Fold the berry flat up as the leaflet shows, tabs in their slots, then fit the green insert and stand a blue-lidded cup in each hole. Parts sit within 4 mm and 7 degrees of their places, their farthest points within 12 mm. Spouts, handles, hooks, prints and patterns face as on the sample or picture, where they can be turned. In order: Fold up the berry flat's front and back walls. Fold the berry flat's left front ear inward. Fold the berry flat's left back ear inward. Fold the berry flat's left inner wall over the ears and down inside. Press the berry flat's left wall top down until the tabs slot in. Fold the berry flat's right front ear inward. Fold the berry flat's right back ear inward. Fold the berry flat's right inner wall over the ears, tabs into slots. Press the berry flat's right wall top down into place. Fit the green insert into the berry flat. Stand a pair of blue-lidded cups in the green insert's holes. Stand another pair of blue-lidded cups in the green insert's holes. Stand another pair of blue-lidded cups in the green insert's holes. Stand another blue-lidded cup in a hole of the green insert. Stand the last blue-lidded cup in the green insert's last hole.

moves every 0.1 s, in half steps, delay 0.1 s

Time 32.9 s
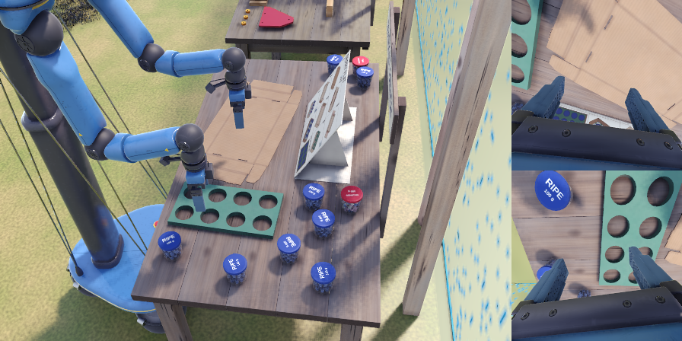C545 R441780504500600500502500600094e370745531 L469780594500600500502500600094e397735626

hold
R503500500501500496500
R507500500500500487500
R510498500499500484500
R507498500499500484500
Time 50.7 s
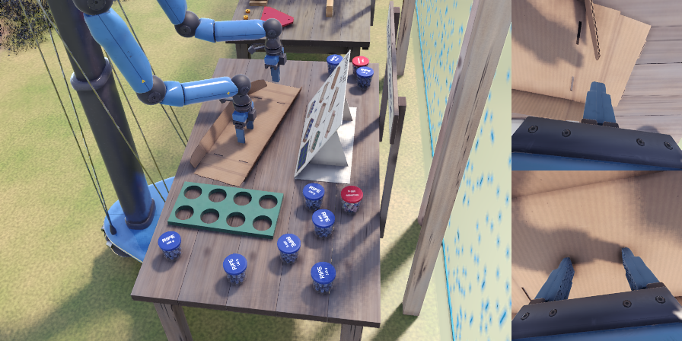C545 R470824622500600500538500592075e399744592 L505807681504600498538500592000e424740689

L600498452493500482500
L577512463494500488500
L549530477496500492500
L523546492
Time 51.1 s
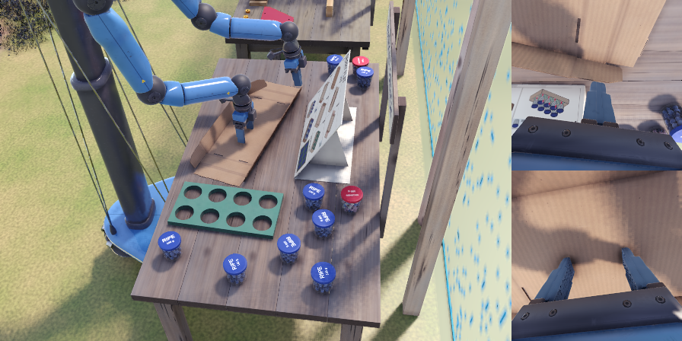C545 R470824622500600500538500592075e399744592 L526807672515599494538500592000e440731685

L502554507
L483550527
L464538545
L441524546502500507500
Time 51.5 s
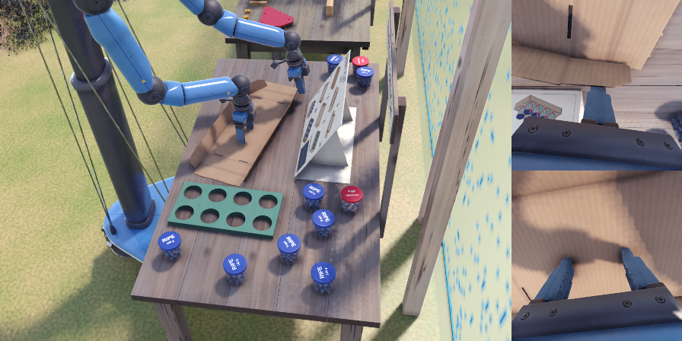C545 R470824622500600500538500592075e399744592 L527817673517598493538500592000e444729685

L425512537506500512500
L420506513506500515500
L420504488508500516500
L433502463506500515500
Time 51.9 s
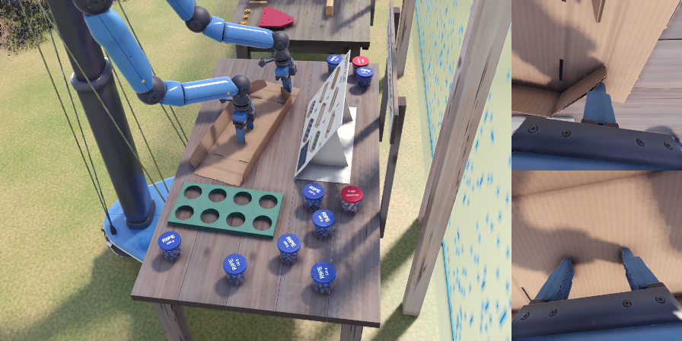C545 R470824622500600500538500592075e399744592 L512820680510599495538500592000e431737688

L448502449505500514500
L467502448504500511500
L482502457
L501494498
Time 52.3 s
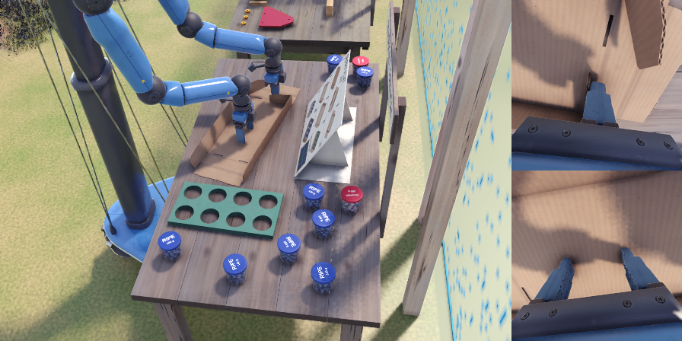C545 R470824622500600500538500592075e399744592 L500820670501600500538500593000e424740685

L517482540497500498500
L534464555496500492500
L543452557497500490500
L527456567499502494500
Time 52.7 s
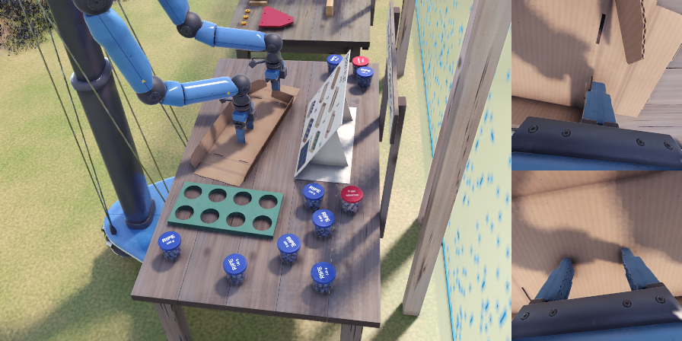C545 R470824622500600500538500592075e399744592 L503816675503600498538500593000e424740687

L506470582504504501500
L487494595508506506500
L481512600508506509500
L494528582505506506500
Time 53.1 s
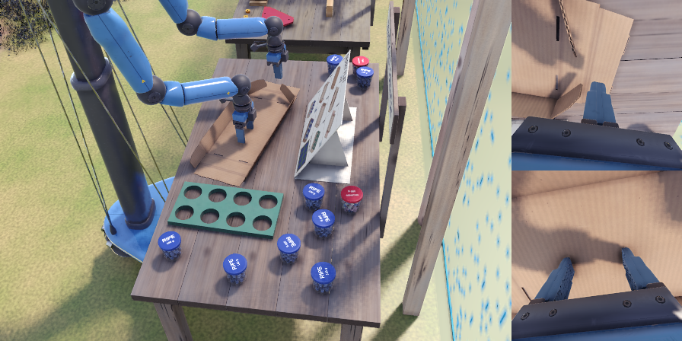C545 R470824622500600500538500592075e399744592 L504809693504600500540498591000e423740692

L512536558503506502500
L513524530
hold
hold
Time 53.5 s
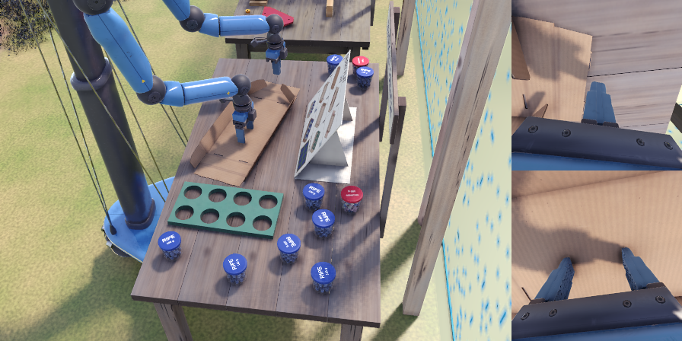C545 R470824622500600500538500592075e399744592 L504815706501600503544497590000e426739695

hold
hold
L503502500
L506504499
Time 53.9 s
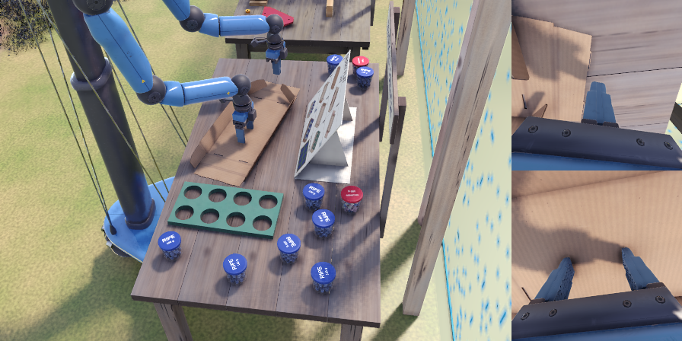C545 R470824622500600500538500592075e399744592 L504815706501600503544497590000e426739695

L507504498
hold
hold
L511520496500504500500
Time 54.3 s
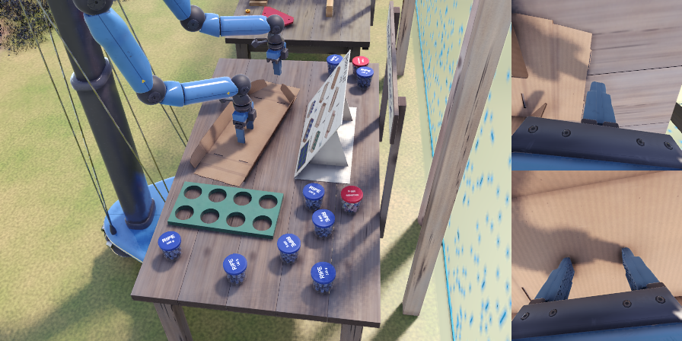C545 R470824622500600500538500592075e399744592 L504815706501600503544497590000e426739695

R493520500 L520536490500506500500
R493522500 L521540488500506500500
R494522501 L516536492500506500500
R495522504 L509530494
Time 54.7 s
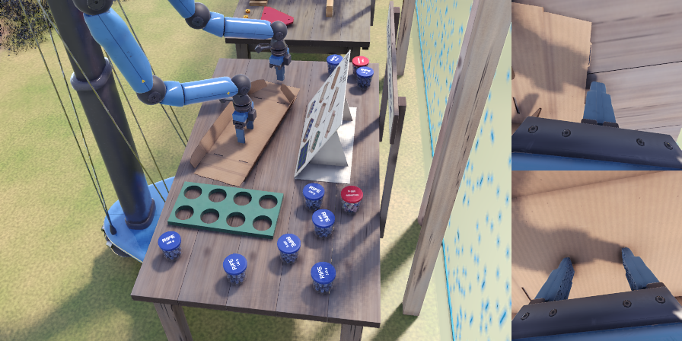C545 R470824622500600500538500592075e399744592 L508822704502600503548497588000e431736695

L504524495
R495524504 L500512493
L499506492
L497504490
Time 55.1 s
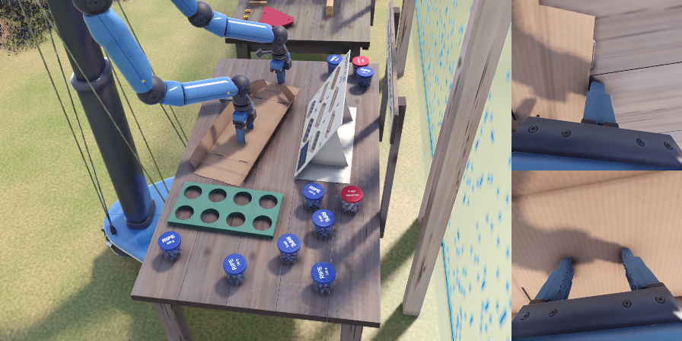C545 R470824622500600500538500592075e399744592 L508825702502600503548496587000e434735695

L496504489498500499500
L497502490492500491500
L498500493485500484500
L498498493481500481500
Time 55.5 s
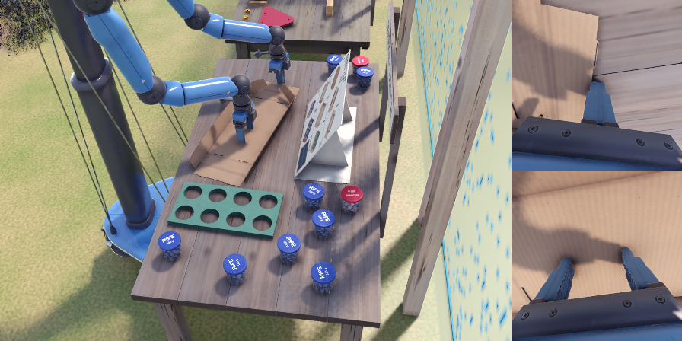C545 R470824622500600500538500592075e399744592 L507825702508600500548496588000e431737695

L498496493481502481500
L498494493483502480500
L497494490484500481500
L497492490488494489500
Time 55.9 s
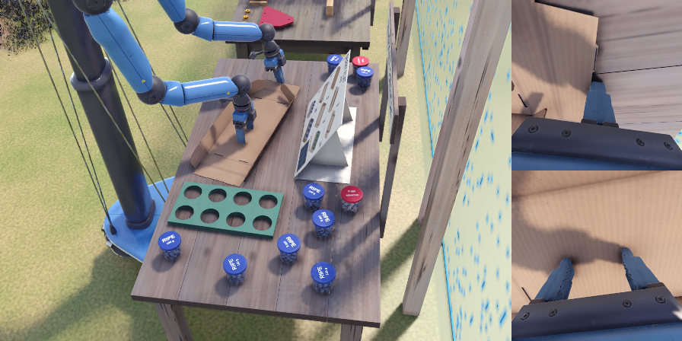C545 R470824622500600500538500592075e399744592 L508823702524596489547498588000e420741696

L496490489494486498500
L495486486496484502500
L493482482498486503500
L493478480499492502500
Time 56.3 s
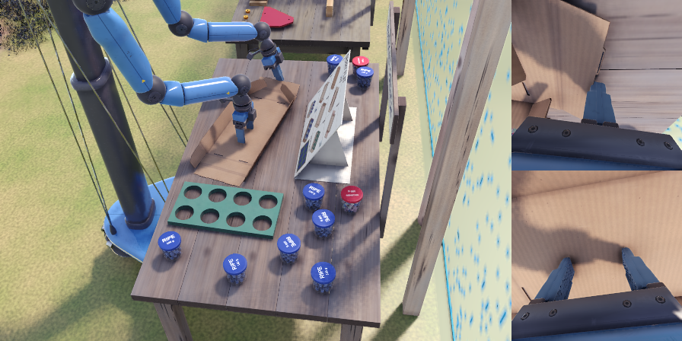C545 R470824622500600500538500592075e399744592 L507820701529595489538499593000e415743695

L491474476
L489470472
L487466468
R494524501 L485466464
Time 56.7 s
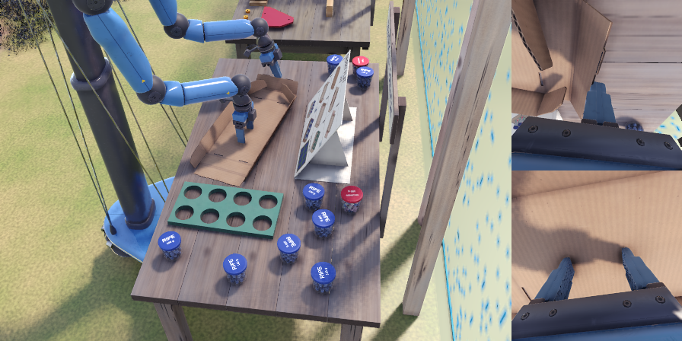C545 R470824622500600500538500592075e399744592 L505812696529595490536499593000e410744694

R493524500 L484466461
L484468458
L482472454497500500510
L479480452497500500509
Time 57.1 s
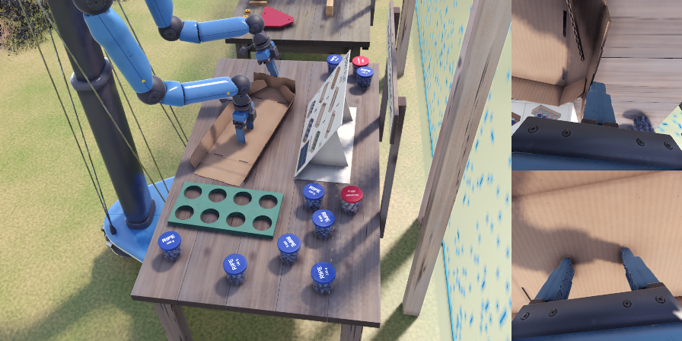C545 R470824622501600500538500592075e399744592 L501804688529595490536499593000e405745692

L477488453499500502540
L479500462499500502540
L478514469499500502540
L482526474499500504540
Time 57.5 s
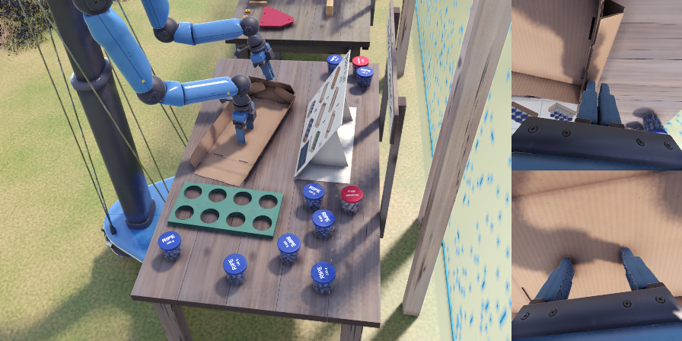C545 R470824622500600500538500592075e399744592 L496802679529595489536500593010e400746691

L485534476502502507540
L490536483504502511529
L494536488505502514500
L498536493506504515500
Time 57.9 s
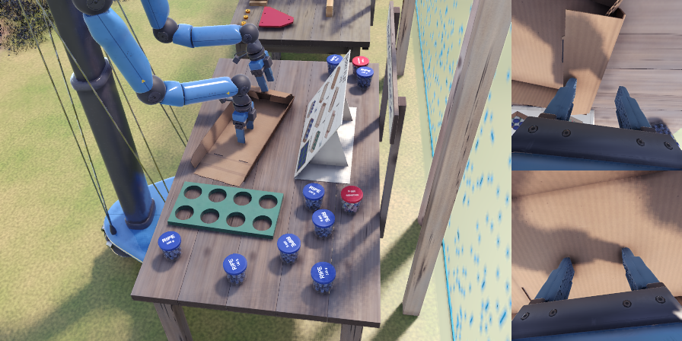C545 R470824622501600500538500592075e399744592 L494807674524596490536500593061e400746690

L503536500508504513500
L504536505509504514500
L505536506508504516500
L505538506509504514500
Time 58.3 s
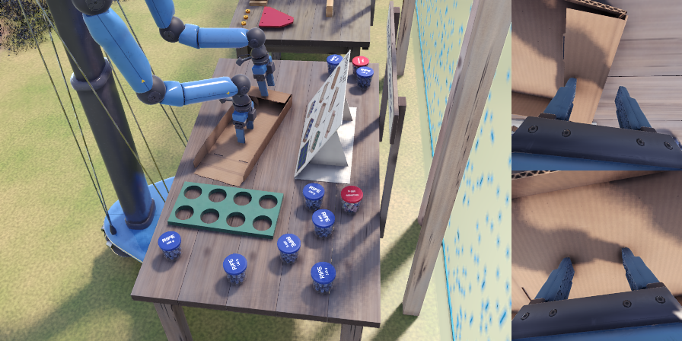C545 R470824622501600500538500592075e399744592 L494812673513599493539501592061e407745689

L505536506509502512500
R493524500 L504536508
hold
hold
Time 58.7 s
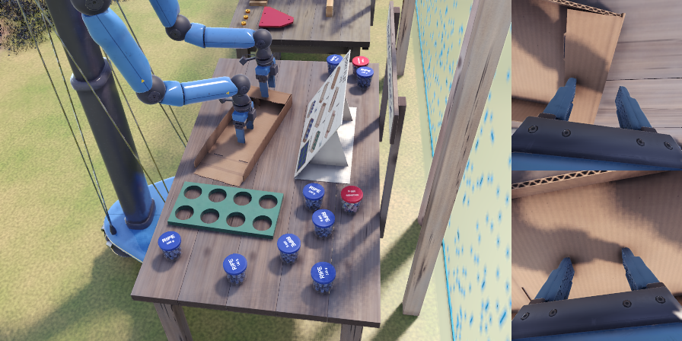C545 R470824622501600500538500592075e400744593 L494813673505600494541503591062e414743688

L502534507507500498500
hold
hold
L502502507
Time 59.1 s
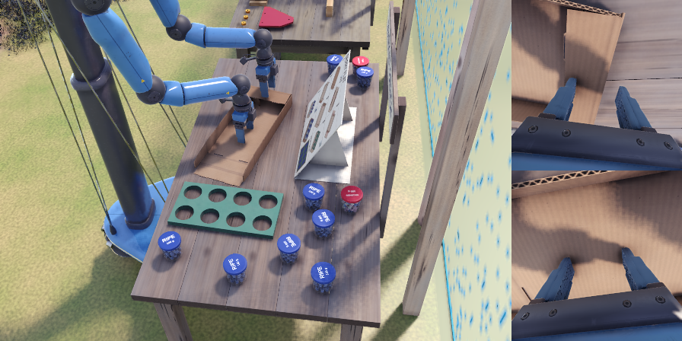C545 R470824622501600500538500592075e400744592 L494813673505600494541504591061e414743688

L502480504
L503496502
L502524501
L502510501
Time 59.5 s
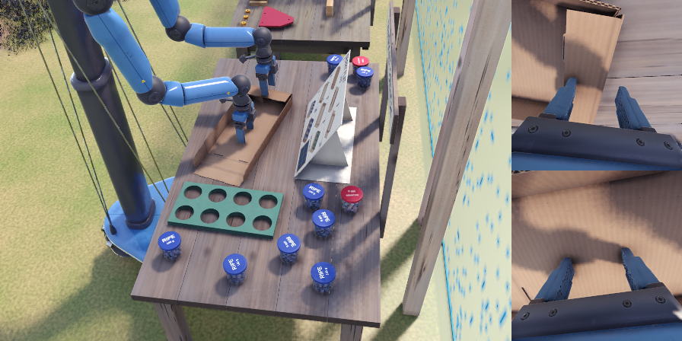C545 R470824622501600500538500592075e399744592 L494812673506600496541501591061e412744688

L503488502
L503506502
L502534501
L502534501
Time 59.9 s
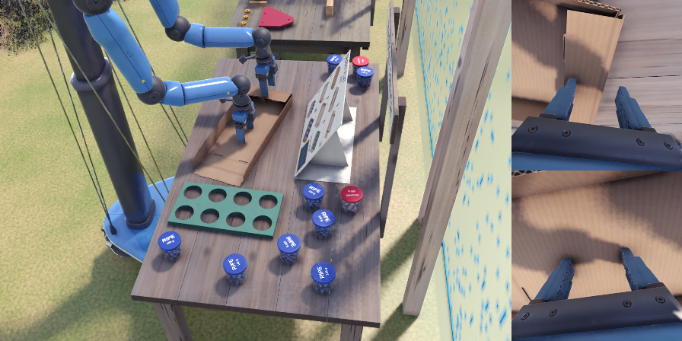C545 R470824622501600500538500592075e399744592 L494812673506600496541501591061e412744688

hold
hold
hold
L503490502
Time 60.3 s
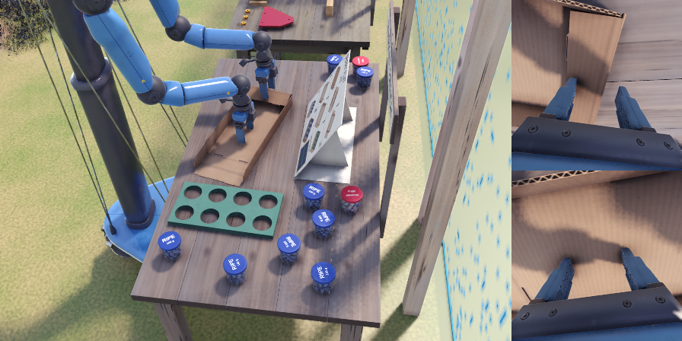C545 R470824622501600500538500592075e399744592 L494815673506600496541501591061e413744688

L503478502
L503502502
L503530502
L503512502
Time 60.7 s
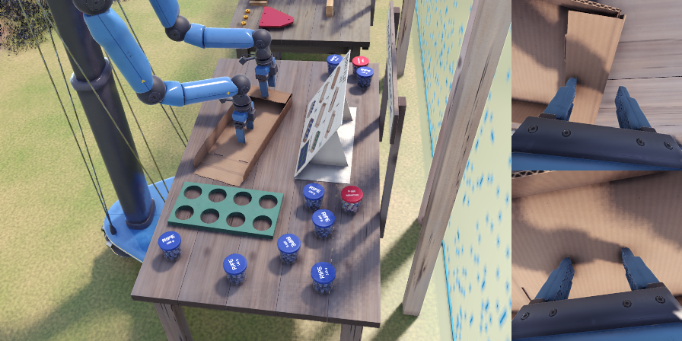C545 R470824622501600500538500592075e399744592 L494813673506600497541501591061e412744688

L503484500
L502504501
L503534502
L503532502
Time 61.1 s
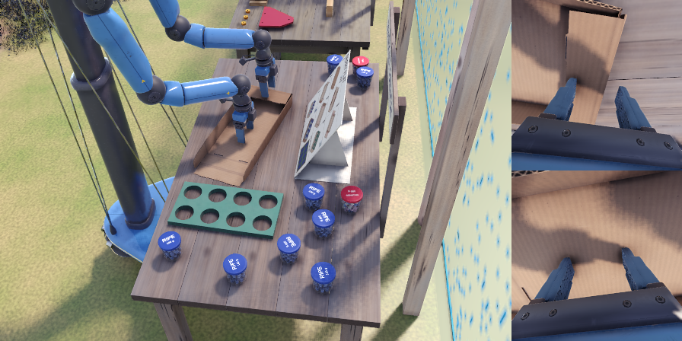C545 R470824622501600500538500592075e399744592 L494814673506600497541500591061e412744688

hold
hold
hold
R493522500 L504518505505500504500
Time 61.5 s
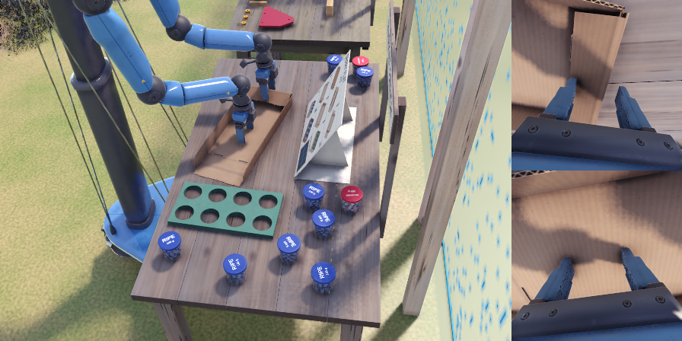C545 R470824622501600500538500592075e399744592 L494816673506600497541501591061e413743688

L505528506511502506500
R493520500 L506528505515502504500
R493518500 L505524504517500500500
L502516504
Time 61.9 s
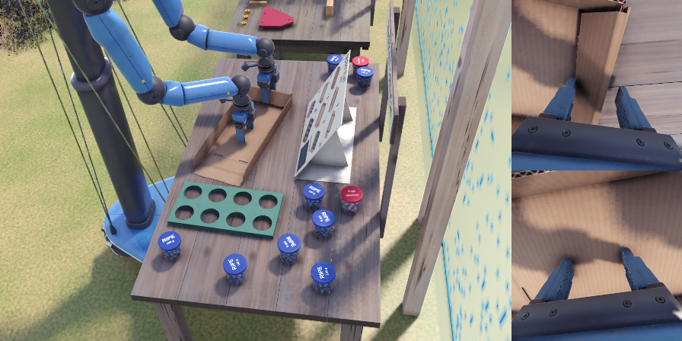C545 R470824622500600500538500592075e399744592 L494821674503600504542495591061e416743686

hold
L502504504503500500500
L502504504503500500460
L503504502502500501460
